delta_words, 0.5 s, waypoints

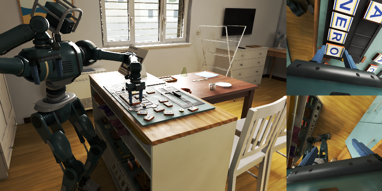R -391 225 807, 0 100 0, -37 0 -93, 110. L -49 470 1144, -1 100 -1, 89 1 45, 55. Base. Camera 522, 0 36 93, 100 0 0

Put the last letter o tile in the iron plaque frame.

R right 0 L left 1 down 14 tipaway 0 close 6
